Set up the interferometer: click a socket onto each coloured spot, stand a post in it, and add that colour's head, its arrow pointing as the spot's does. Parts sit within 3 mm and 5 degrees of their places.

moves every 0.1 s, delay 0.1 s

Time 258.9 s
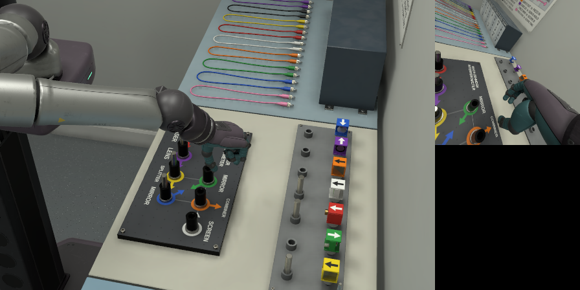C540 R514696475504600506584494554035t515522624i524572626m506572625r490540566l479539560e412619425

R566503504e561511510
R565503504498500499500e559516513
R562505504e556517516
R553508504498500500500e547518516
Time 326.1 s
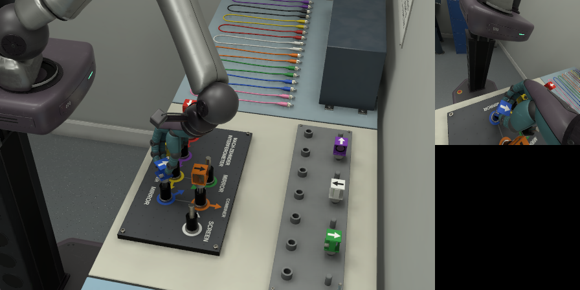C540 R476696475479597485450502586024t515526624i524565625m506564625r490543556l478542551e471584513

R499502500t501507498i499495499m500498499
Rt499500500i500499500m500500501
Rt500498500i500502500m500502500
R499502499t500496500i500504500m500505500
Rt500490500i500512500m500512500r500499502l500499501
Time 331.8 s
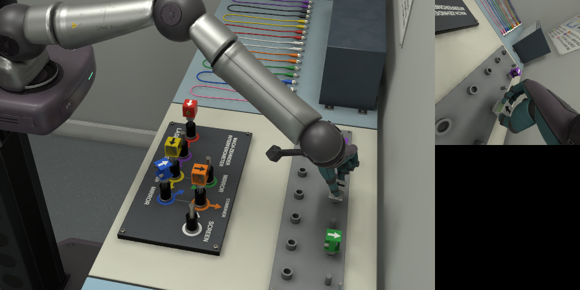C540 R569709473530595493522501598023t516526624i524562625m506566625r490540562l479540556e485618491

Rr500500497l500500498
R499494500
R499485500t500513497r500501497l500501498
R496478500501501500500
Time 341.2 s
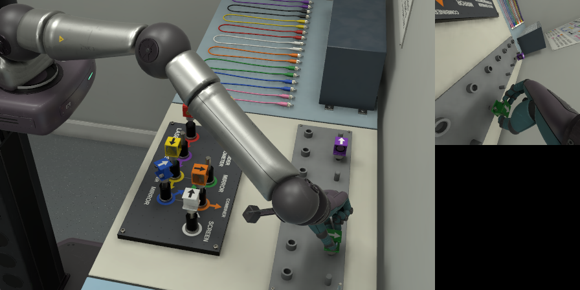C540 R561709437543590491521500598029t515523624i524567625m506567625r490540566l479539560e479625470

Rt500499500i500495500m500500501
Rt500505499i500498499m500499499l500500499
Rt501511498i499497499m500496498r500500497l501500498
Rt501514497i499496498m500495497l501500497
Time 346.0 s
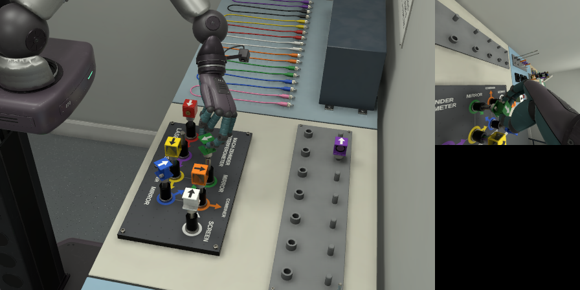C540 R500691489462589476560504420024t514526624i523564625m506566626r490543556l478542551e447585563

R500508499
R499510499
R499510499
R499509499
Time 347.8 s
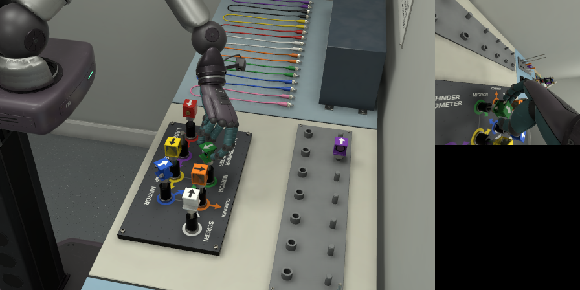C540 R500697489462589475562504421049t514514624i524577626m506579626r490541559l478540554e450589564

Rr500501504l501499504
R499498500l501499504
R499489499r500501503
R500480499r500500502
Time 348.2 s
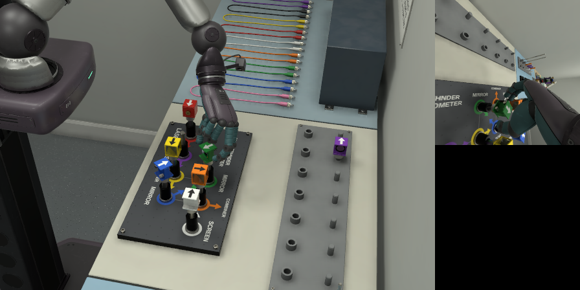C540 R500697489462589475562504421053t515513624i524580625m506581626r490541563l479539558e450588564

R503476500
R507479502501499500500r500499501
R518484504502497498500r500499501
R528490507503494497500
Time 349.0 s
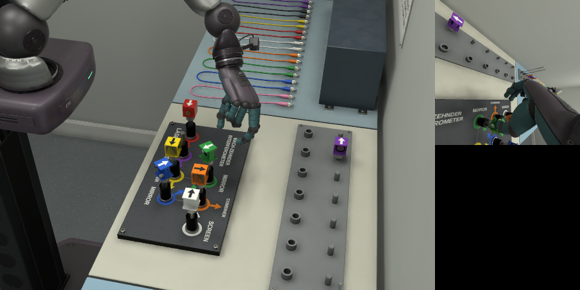C540 R517689494472593476572504431053t515513624i524580625m506581626r490540566l479539559e451583557

R557508514509484491500
R556509514509483492500
R557509514510483492500
R557509514510483493500
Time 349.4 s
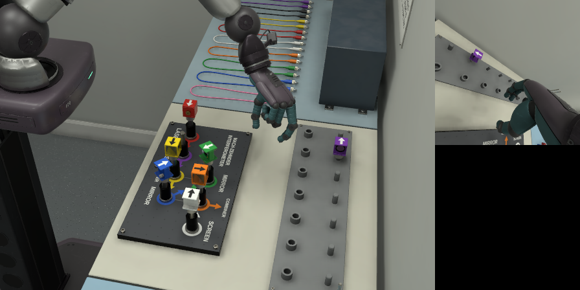C540 R539692499485597481585503448053t515513624i524581625m506581626r490540566l479539559e460584547

R557509514511483493500
R557509514511483494500
R556510513511484494500
R554511512510486495500
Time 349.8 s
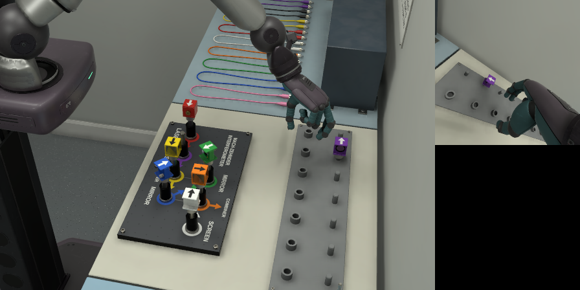C540 R560696505495600492594502467053t515513624i524581625m506581626r490540566l479539559e471587529

R545513510508490496500
R534514508505494497500
R519513505
R509510502
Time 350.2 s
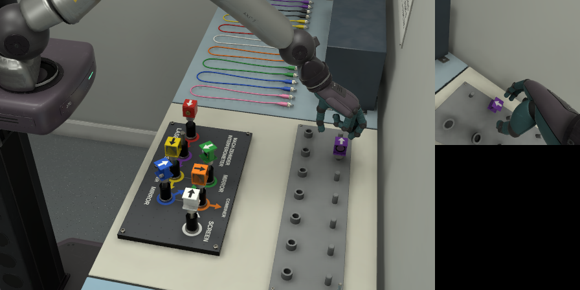C540 R576701509499600500598501478053t515513624i524581625m506581626r490540566l479539559e478596519

hold
hold
hold
hold
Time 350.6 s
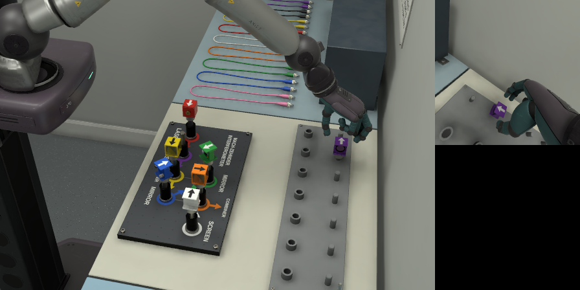C540 R577703510500600500598500478053t515513624i524581625m506581626r490540566l479539559e479597519

R499507500500499500500t500505500i500495500m501494499
R499514500
R499517500t500505500i500495500m500495500
R499514499t500504500i500495500m500495500
R498508499t500504500i500495500m500495500
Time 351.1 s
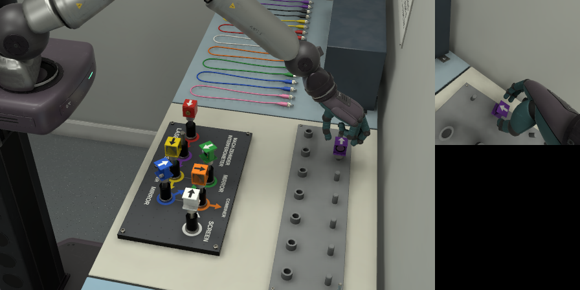C540 R577708510500600500598500479043t515517624i524575625m506575625r490540566l479539559e481601519

R498503499t500504500i500495500m500495500
Rt500504500i500495500m500495500
Rt500504500i500495500m500495500
Rt500504500i500495500m500495500
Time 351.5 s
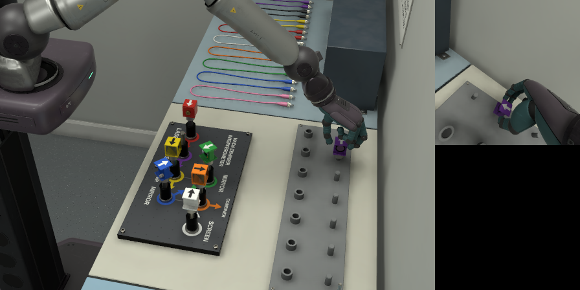C540 R577709510500600500598500479032t515522624i524569625m506568625r490540566l479539559e481601519

Rt500504500i500495500m500495500
Rt500501500i500499500m500499500
Rt500506499i500498499m500498499
Rt501512497i499495498m500496498r500500497l500501498
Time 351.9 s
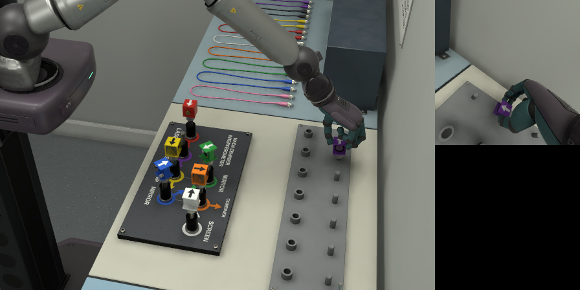C540 R577709510500600500598500479028t515523625i524566626m506566626r490540566l479539559e481601519

Rt501515496i499493498m499494497l501500497
Rr500500497l501500497
Rt501514497i499492498m500493498r500500497l501501497
Rr500500497l500500498
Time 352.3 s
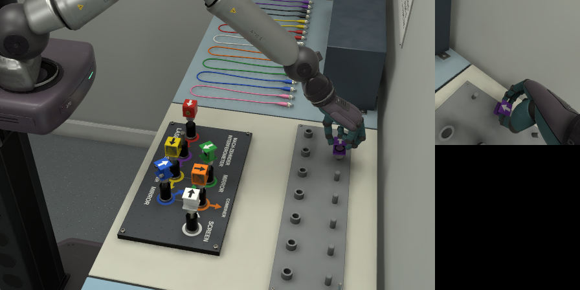C540 R577709510500600500598500479024t515526624i524566625m506565625r490540562l479539556e481601519

R499497499r500500497l500500498
R499489499r500500497l500500498
R497480500500501500500
R491474500500504500500
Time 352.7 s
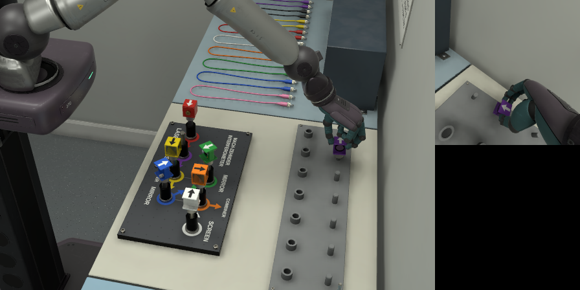C540 R577706510500600500598500479024t515526624i524566625m506565625r490540558l479539553e480599519

R483475500500509500500r499501498l500501499
R472480500499520500500
R463484500499531500500
R459487501499539500500r500501499l500501499
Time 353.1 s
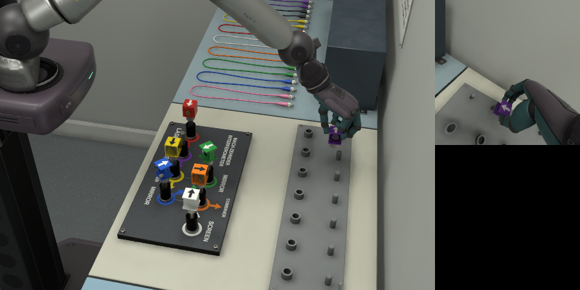C540 R570700510499600500593501464024t515526624i524566625m506565625r490541557l478540552e474593533

R458488500500543500500
R458490499500545500500
R458491499499545500500
R457492500499545500500
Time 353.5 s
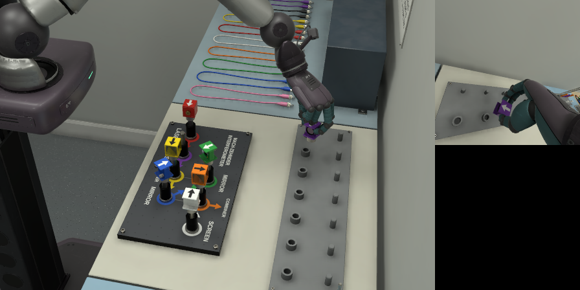C540 R554696510500600501557501418024t515526624i524566625m506565625r490542556l478541551e465597555

R457493500499545500500
R457493500499546500500
R457494500499546501500
R457493500500545501500
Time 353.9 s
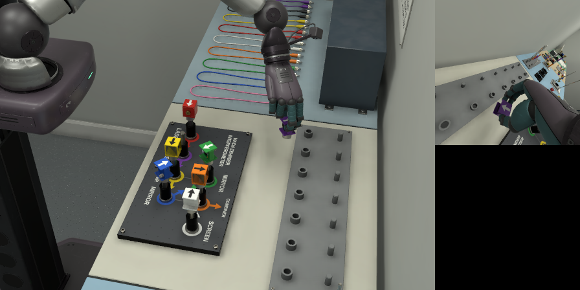C540 R541694510501600500511500401024t515526624i524566625m506565625r490542556l478541551e460602565

R457494500500545501500
R457494500500545501500
R457494500500545501500t503514497i498491498r500501499
R457493500500545501500
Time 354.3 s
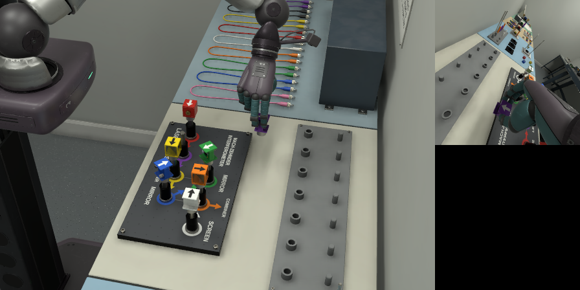C540 R524691510501600500451500413024t515526624i524566625m506565625r490542556l478541551e460603566

R456493500500545501500
R457493500500545501500
R457494500501545501500
R457494500501545501500
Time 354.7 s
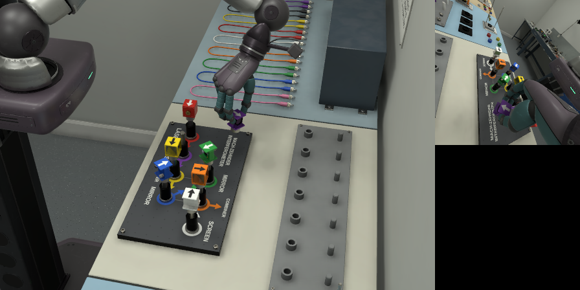C540 R511689511501600499416500446024t516526624i524566626m506564625r490543556l478541551e460601563

R456494500501545501500
R454494500500545501500e498489494
R453496499500542500500e495489496
R456500500500531500500t501514496
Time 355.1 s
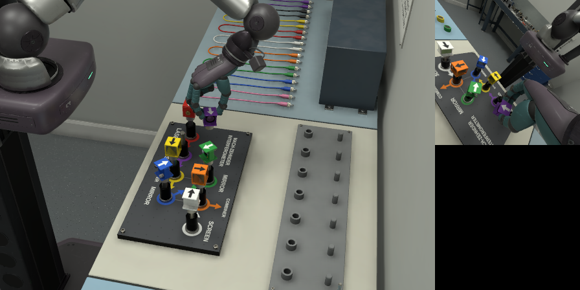C540 R495688511500600500400500498024t516526624i524566626m506564625r490543556l478541551e459596561

R463505500500518500500
R476507500
R487507500
R495504499501501500500
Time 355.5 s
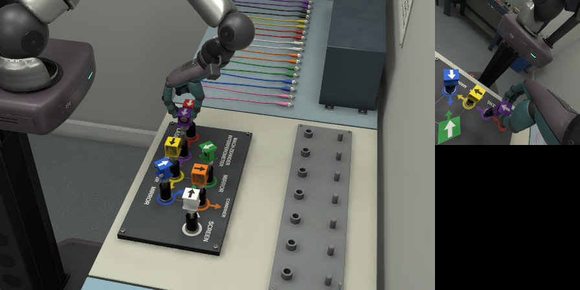C540 R484689511500600499402500521024t516526624i524566626m506564625r490543556l478541551e457594562

R498502499
hold
hold
hold
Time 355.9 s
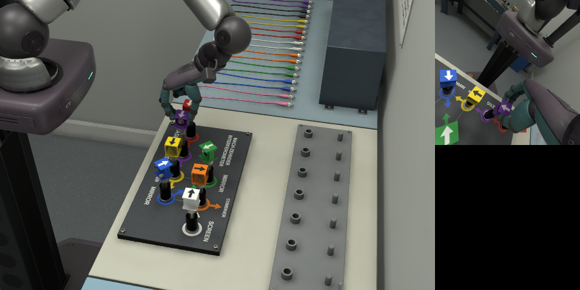C540 R483690511500600500402500521024t516526624i524566626m506564625r490543556l478541551e458594561

R498502501498500498500
R497504502496501496500
R497506502496501496500
R498508500
R499509499
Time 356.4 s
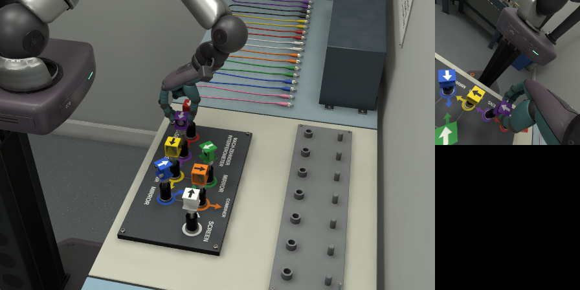C540 R483692512504600496403505522024t516526624i524566626m506564625r490543556l478541551e456595564

R499510499t500514497
R499509499
R499507500
hold
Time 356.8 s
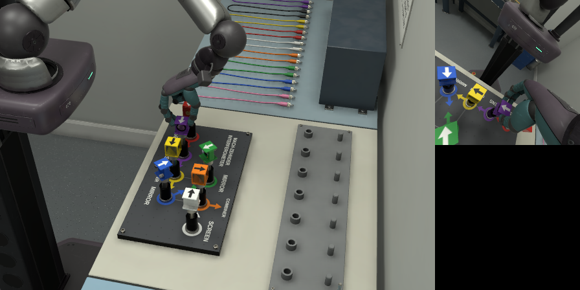C540 R483696511504600496403505522024t514526624i524565626m506564625r490543556l478541551e457597564

R499501499t502510498i499494498m500496498l500501500
hold
Rt502512497i499493498m500495498
Rt502514497i499492498m500494498
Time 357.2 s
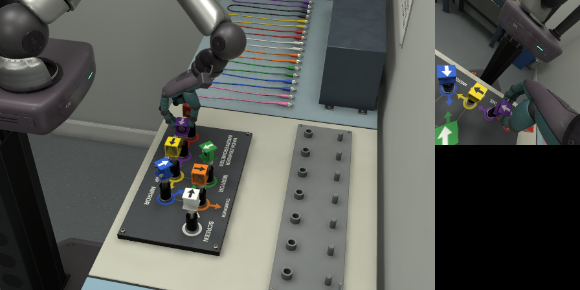C540 R483696511504600496403505522025t514525624i524565625m506564625r490543556l478542551e457597564

hold
R499500499500503500500
R499500499500505500500
R499500499500505500500
hold
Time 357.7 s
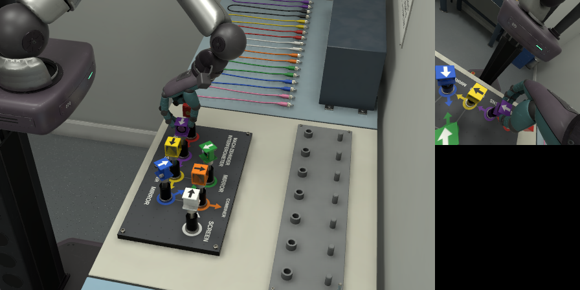C540 R483696511504600496403505526024t514526624i524565625m507564625r490543556l478542551e458597563

hold
hold
R498501499t501507499i499496499m500497499
R498502499t499500500i500499500m500499500
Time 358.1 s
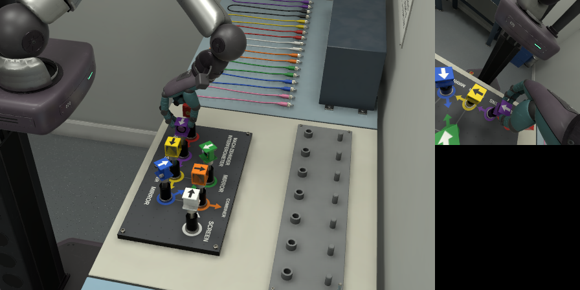C540 R483696511504600496404505527025t514525624i524565625m507564625r490543556l478542551e458597563

Rt500498500i500502500m500502500
R499502500t500496500i500505500m500505500
Rt501490500i500512500m500513500r500499502l500499501
Rt501488500i500514500m500515500r500498506l501498505
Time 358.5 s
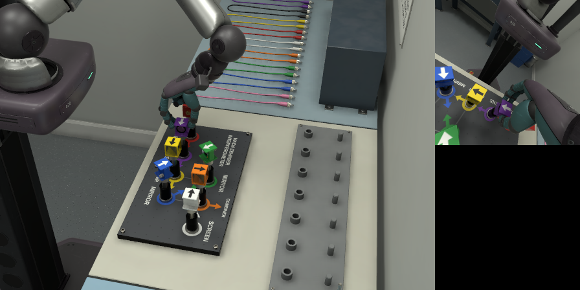C540 R483697512504600496404505527036t514520625i524571626m507570625r490542556l478542551e458597563

R499499499t501492500r500499504l500499503
Ri499504500m500505500r500499503l501498505
Rr500499505l500500503
hold
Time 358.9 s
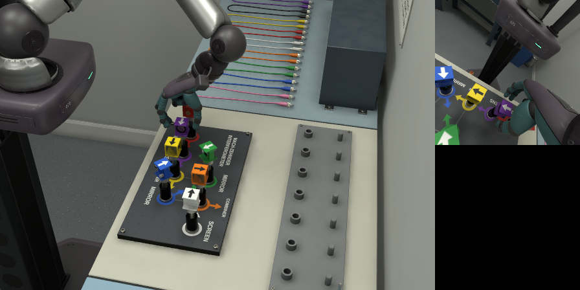C540 R483697511504600496404505527054t515512625i524581626m507581625r490540562l478540557e458597563

R499498499r500500504l500500502
R499489499
R499477499
R498465498500496500500l501500501e485482501
